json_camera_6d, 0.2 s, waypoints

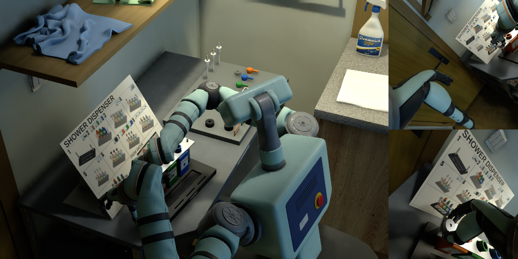R -161 158 1766, 2 79 62, -66 -45 60, 26, tips 12 20 104, 20 59 105, 5 59 105. L -177 210 1389, 2 79 61, 84 32 -45, 81, tips 13 10 103, 18 -89 104, 3 -90 105. Base. Camera 1329, -2 -79 -61
{"right": {"position": [-0.161, 0.158, 1.766], "rotation": [-0.751, 0.422, -0.508, -0.660, -0.451, 0.601], "gripper": 0.026, "thumb": [0.012, 0.020, 0.104], "index": [0.020, 0.059, 0.105], "middle": [0.005, 0.059, 0.105]}, "left": {"position": [-0.177, 0.210, 1.389], "rotation": [0.548, -0.524, 0.652, 0.836, 0.321, -0.445], "gripper": 0.081, "thumb": [0.013, 0.010, 0.103], "index": [0.018, -0.089, 0.104], "middle": [0.003, -0.090, 0.105]}, "base": [0.000, 0.000, 0.000]}

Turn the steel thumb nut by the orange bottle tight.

{"right": {"position": [-0.161, 0.157, 1.766], "rotation": [-0.668, 0.472, -0.575, -0.744, -0.395, 0.539], "gripper": 0.028, "thumb": [0.012, 0.019, 0.104], "index": [0.020, 0.060, 0.105], "middle": [0.005, 0.059, 0.105]}, "left": {"position": [-0.177, 0.210, 1.389], "rotation": [0.548, -0.523, 0.653, 0.836, 0.321, -0.445], "gripper": 0.081, "thumb": [0.013, 0.010, 0.103], "index": [0.018, -0.089, 0.104], "middle": [0.003, -0.090, 0.105]}, "base": [0.000, 0.000, 0.000]}
